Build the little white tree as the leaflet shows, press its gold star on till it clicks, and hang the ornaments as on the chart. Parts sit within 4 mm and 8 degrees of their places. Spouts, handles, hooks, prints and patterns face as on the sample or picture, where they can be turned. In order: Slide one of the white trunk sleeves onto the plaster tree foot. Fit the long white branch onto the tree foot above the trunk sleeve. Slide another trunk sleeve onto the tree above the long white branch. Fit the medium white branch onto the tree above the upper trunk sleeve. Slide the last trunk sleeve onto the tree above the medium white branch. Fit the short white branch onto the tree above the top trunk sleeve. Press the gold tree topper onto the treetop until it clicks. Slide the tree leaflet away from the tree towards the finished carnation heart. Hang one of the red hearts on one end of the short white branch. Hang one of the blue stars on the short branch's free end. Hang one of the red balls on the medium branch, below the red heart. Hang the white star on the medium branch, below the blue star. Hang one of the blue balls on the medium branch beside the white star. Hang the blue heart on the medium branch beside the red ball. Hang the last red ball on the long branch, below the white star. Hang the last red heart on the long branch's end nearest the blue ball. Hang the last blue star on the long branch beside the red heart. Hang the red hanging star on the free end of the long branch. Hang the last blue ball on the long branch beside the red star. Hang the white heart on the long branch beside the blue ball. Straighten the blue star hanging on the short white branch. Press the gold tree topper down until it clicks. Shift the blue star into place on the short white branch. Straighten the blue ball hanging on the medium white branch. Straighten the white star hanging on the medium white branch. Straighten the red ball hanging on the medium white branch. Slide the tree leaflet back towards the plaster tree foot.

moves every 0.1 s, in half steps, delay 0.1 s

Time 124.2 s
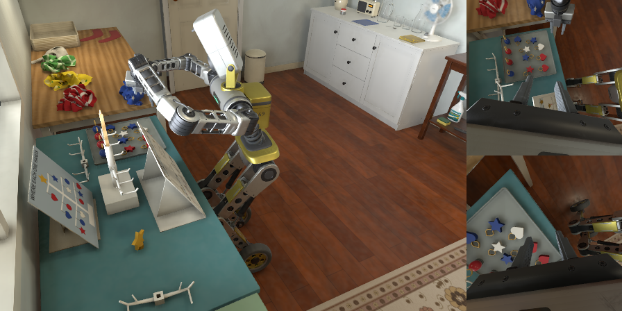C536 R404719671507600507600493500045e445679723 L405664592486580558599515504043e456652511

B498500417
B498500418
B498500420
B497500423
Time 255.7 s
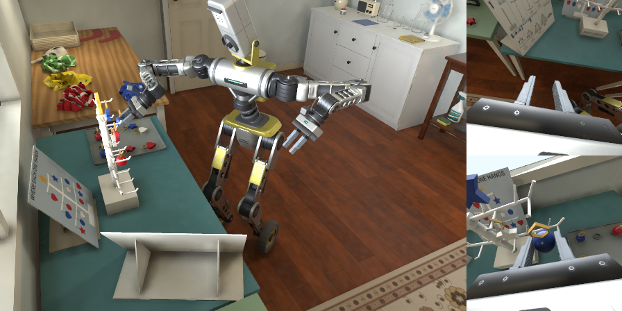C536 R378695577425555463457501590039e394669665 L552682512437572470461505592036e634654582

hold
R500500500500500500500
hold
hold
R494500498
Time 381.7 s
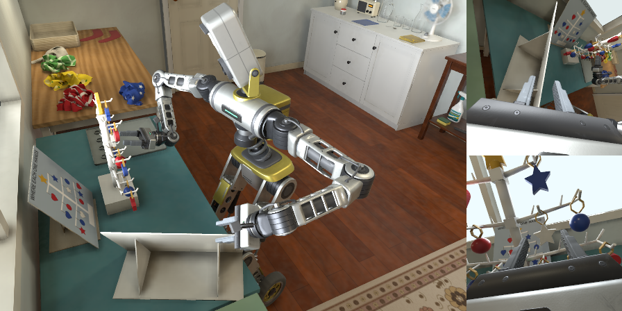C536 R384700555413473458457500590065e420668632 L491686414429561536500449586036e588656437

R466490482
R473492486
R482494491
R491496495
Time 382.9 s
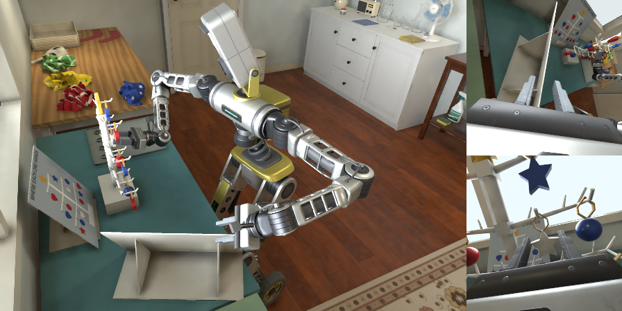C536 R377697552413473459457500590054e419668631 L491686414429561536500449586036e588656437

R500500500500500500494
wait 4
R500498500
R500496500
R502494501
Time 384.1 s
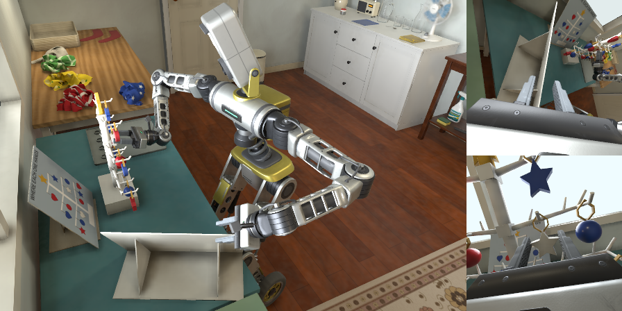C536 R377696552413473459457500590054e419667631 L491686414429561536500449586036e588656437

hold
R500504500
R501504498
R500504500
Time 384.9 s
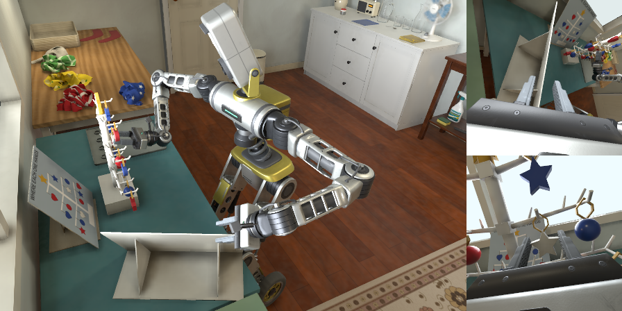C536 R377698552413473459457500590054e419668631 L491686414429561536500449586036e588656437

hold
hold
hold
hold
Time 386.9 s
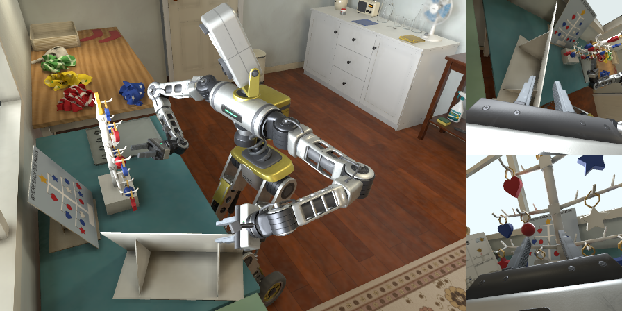C536 R403703533427473438435500576056e416678622 L491686414429561536500449586036e588656437

R502494442502486499500
R498496470502492499500
R498498491500496500500
hold
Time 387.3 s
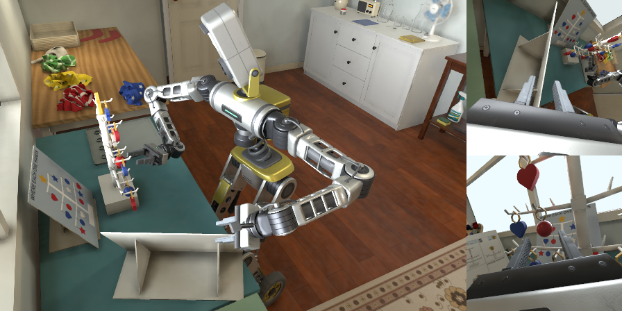C536 R404702522432474431429500570056e413680615 L491686414429561536500449586036e588656437

hold
R495500496e496496493
R490498491
R482492482
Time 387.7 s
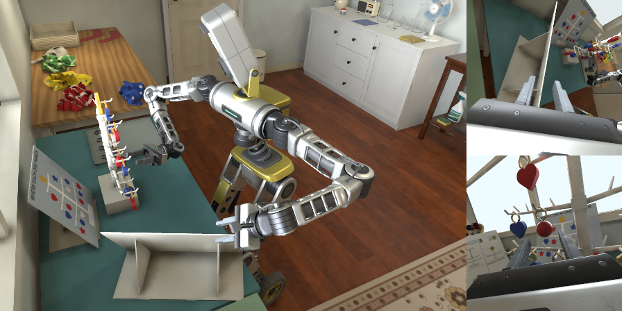C536 R403702521433473431428500570056e412679615 L491686414429561536500449586036e588656437

R474490474
R469488470502500501500
R471488471
R474490474
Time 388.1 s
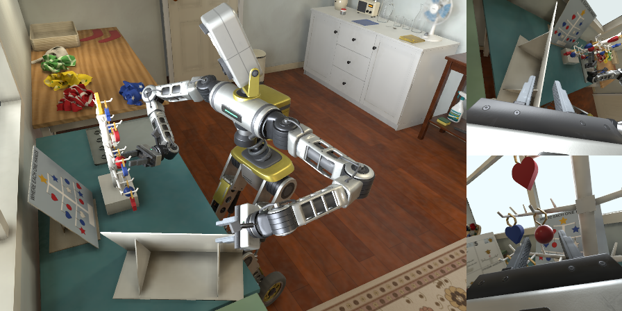C536 R398700516433473431428499570056e411678612 L491686414429561536500449586036e588656437

R479492478
R485496485
R492498492
hold
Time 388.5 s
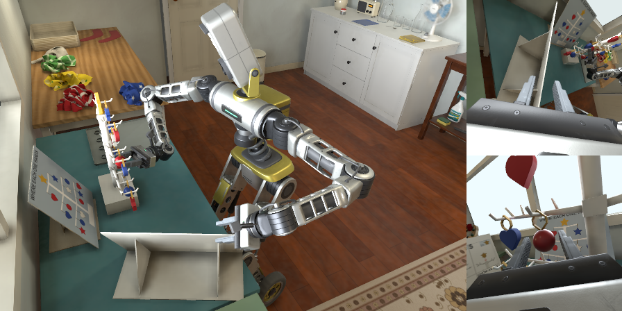C536 R394698512433474431428499570056e410678610 L491686414429561536500449586036e588656437

hold
R500500500500498500496
hold
R499500502500500500496
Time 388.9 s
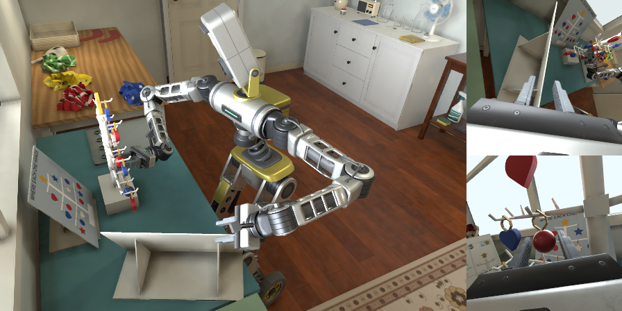C536 R394698512433474430428499569052e410678609 L491686414429561536500449586036e588656437

hold
R500500500500500500496
hold
R500500500500500500496
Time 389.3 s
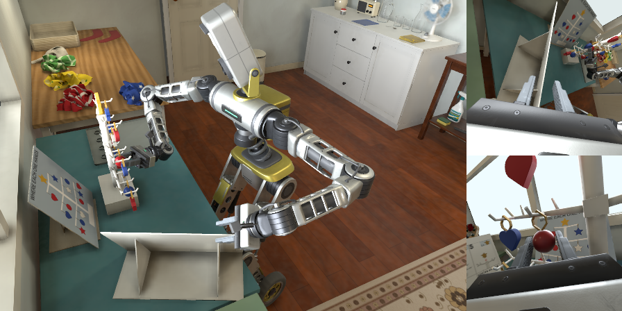C536 R394698512433474430428499569044e410678610 L491686414429561536500449586036e588656437

hold
R500500500500500500496
hold
hold
hold
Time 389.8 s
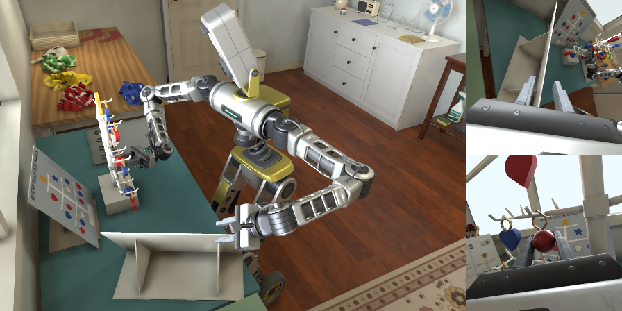C536 R394698512433474430428499569040e410678610 L491686414429561536500449586036e588656437

R500500500500500500496
R500498500
hold
R500496500
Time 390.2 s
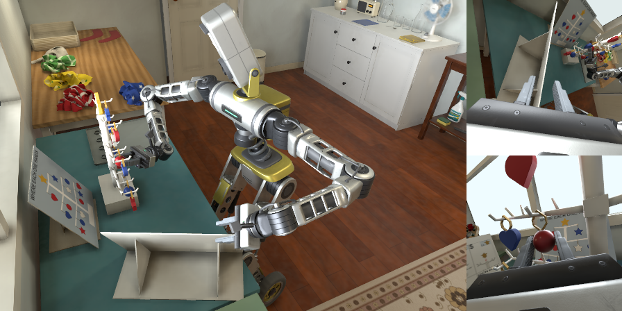C536 R394698512433474430428499569039e410678610 L491686414429561536500449586036e588656437

R500494500
R502494501
hold
R503500503
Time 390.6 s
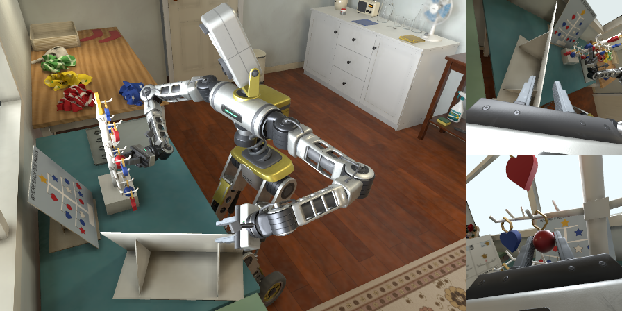C536 R394697512433474430428499569039e410677610 L491686414429561536500449586036e588656437

R503500503
R504502501
R502504501
R500506500
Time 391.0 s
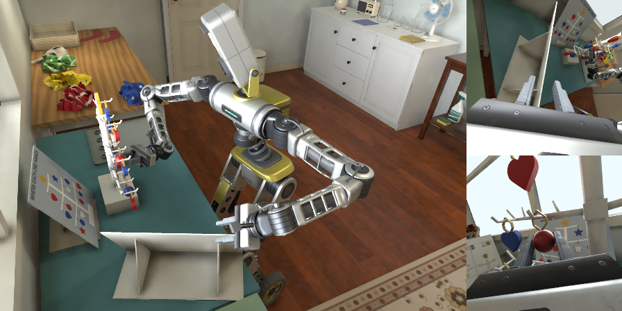C536 R394697512433474430428499569039e410677610 L491686414429561536500449586036e588656437

R500504500e498498493
hold
R500502500
R500502500
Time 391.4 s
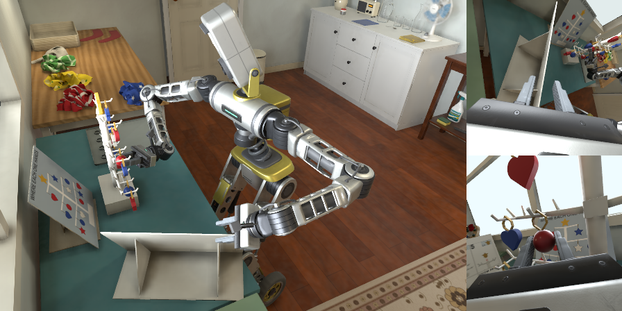C536 R394698512433473430428499569039e410677610 L491686414429561536500449586036e588656437

hold
hold
hold
R500500500500500500513
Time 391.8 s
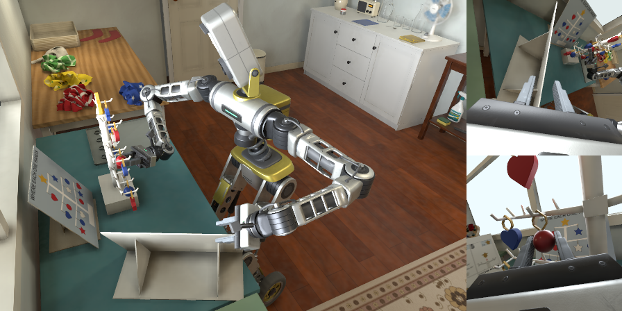C536 R394698512433474430428499569039e410677610 L491686414429561536500449586036e588656437

hold
hold
R502500501
hold
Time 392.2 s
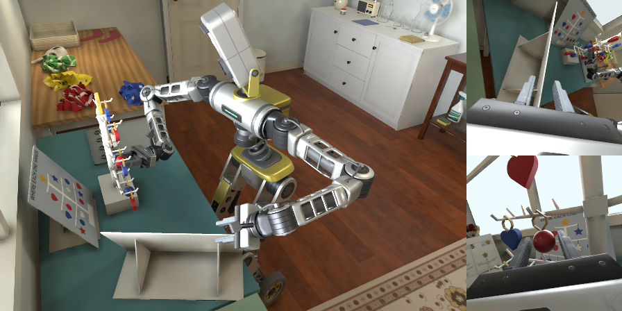C536 R394698512433474430428499569052e410677610 L491686414429561536500449586036e588656437

R510504509
R519508520
R531512536
R540516549
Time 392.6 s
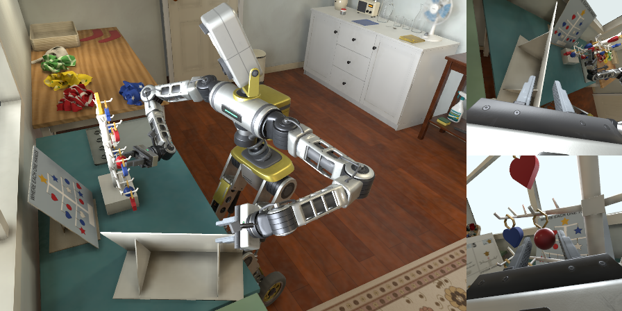C536 R397699514433474430428499569052e410678611 L491686414429561536500449586036e588656437

R541516568500502500500
R536512587
R523504604502502499500
R509498615503502497500
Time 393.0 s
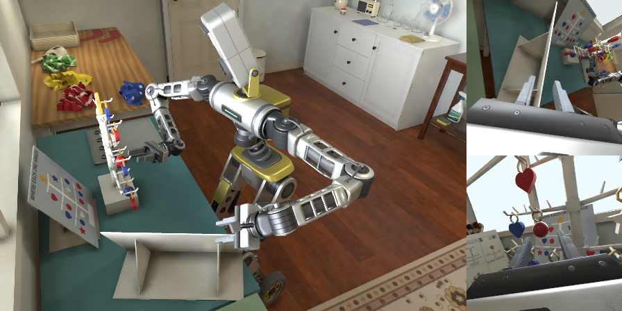C536 R405702528433474431429499570052e415677621 L491686414429561536500449586036e588656437

R499494622503502497500
R492492624503502497500
R486490623505502497500
R480488621505500495500e593416570
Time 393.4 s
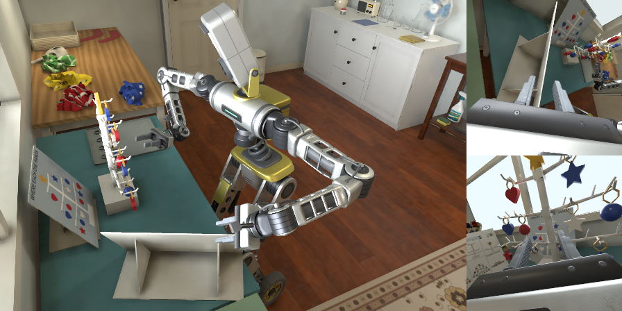C536 R405701554431478431430499571052e427663641 L491686414429561536500449586036e588656437

R478486623505500495500
R476486622504502493500
R474486622506502493500
R475486620506500493500
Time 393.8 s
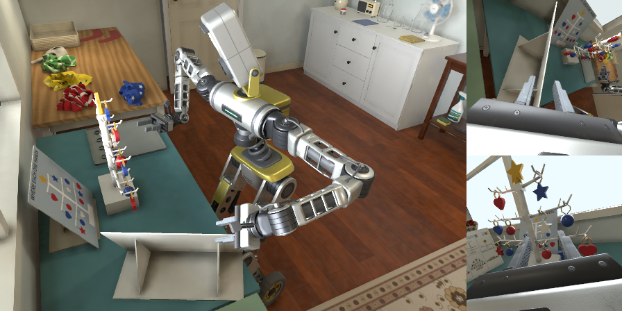C536 R401699580430483430430499571052e447645653 L491686414429561536500449586036e588656437

R475486620507500491500
R474486622507500490500
R477486618507500490500
R479488612507500490500
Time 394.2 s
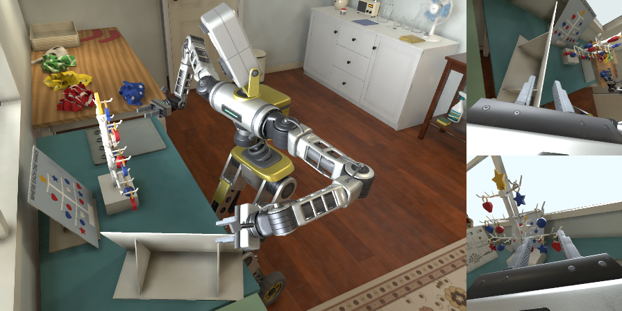C536 R396696606430492430429499571052e457632653 L491686414429561536500449586036e588656437

R485492589507500491500
R489494561505500495500e504496499
R495498532
hold
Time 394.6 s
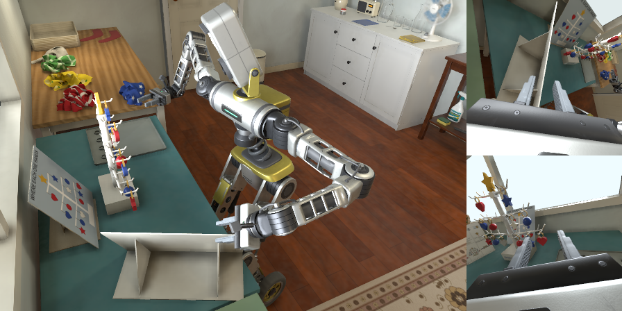C536 R392694626430500429429500570052e458628652 L491686414429561536500449586036e588656437

R500500500
hold
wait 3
L502502501
hold
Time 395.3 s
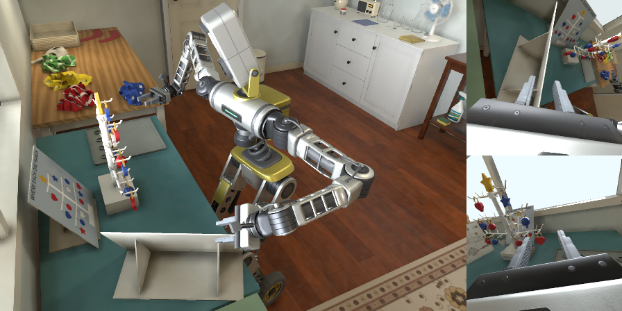C536 R392694627430500429429500570052e458628652 L491686414429561536500449586036e588656437

hold
hold
L495504503
L490510506
L480518511
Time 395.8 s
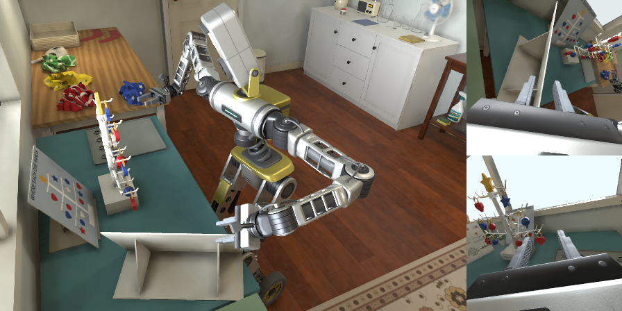C536 R392694627430500429429500570052e458628652 L491687415429561536500449586036e588656437

L470524517
L465528519
L466530517
L468528516
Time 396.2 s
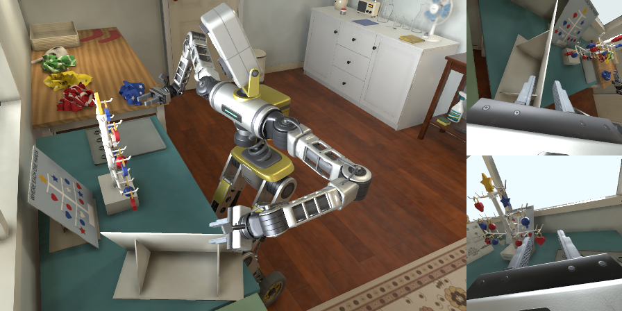C536 R392694627430500429429500570052e458628652 L486691418429561536500449586036e586657436

L473524513
L483516510
L490510506
L495504503
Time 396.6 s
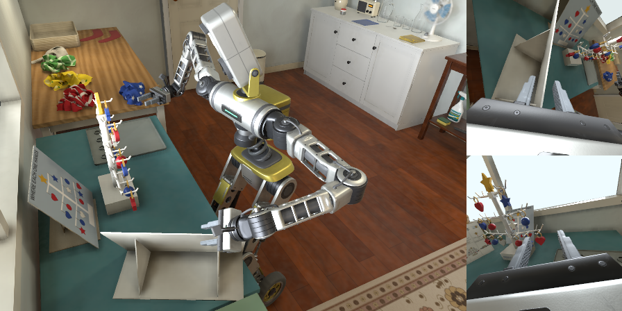C536 R392694627430500429429500570052e458628652 L480696420429561536500449586036e583658434

hold
hold
L500500500500500500494
hold
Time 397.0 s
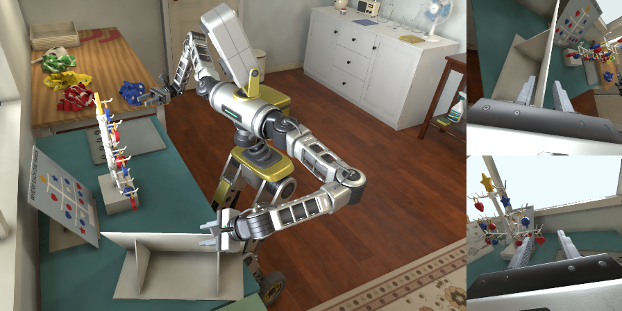C536 R392694627430500429429500570052e458628652 L479697421429561536500449586036e582658434

hold
L500500500500500500494
hold
L500500500500500500494
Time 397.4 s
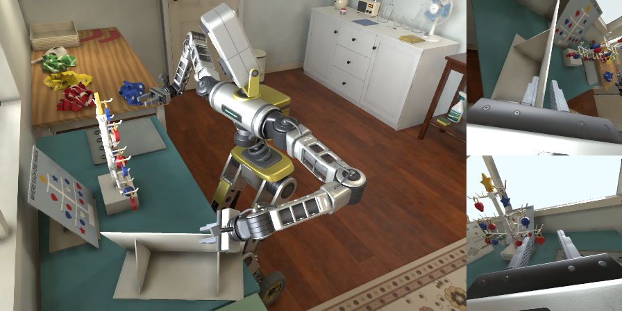C536 R392694627430500429429500570052e458628652 L479697421429561536500449586024e582658434

hold
L500500500500500500494
hold
L500500500500500500496
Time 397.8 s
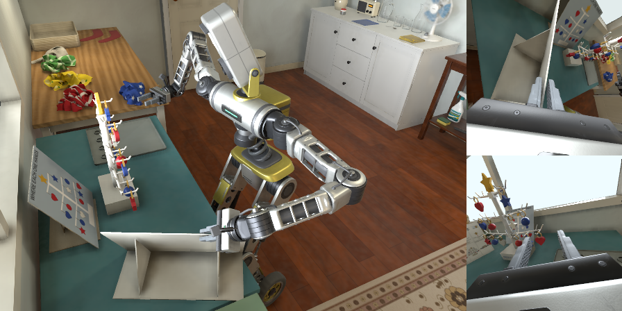C536 R392694627430500429429500570052e458628652 L479697421429561536500449586012e582658434

hold
L500500500500500500497
hold
hold
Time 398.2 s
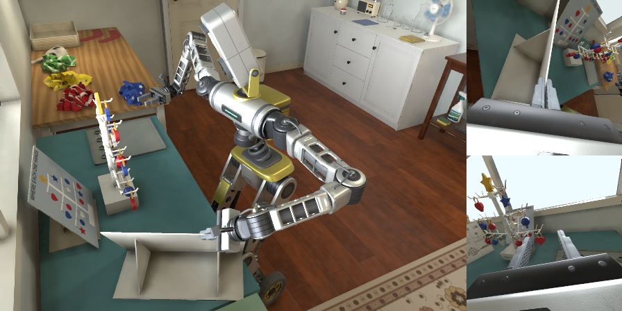C536 R392694627430500429429500570052e458628652 L479697421429561536500450586003e582658434

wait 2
L500498500500502500504
L499498502500504500500
L497498503500508500500
L496496507500510500500
L497496510500512500500
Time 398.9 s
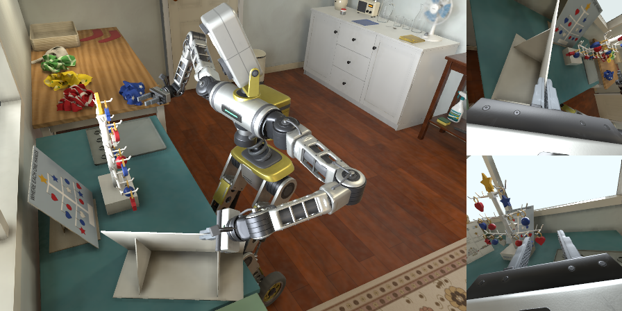C536 R392694627430500429429500570052e458628652 L479697421430561537502450587003e582659433

L497496510502516501500
L495496509502518501500
L493496510502520501500
L492496512501522502500
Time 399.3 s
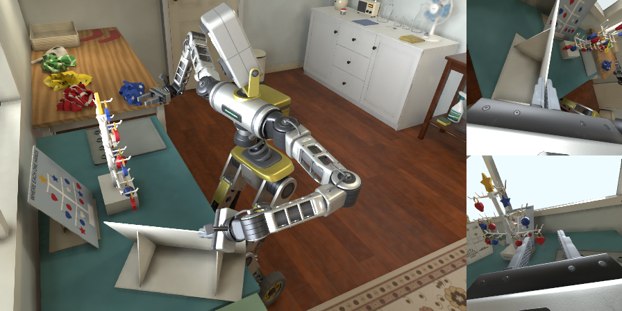C536 R392694627430500429429500570052e458628652 L478697423436562545512450586003e578659432

L492498514501524502500
L492496512501526502500
L493496510501526502500
L493498510502526501500
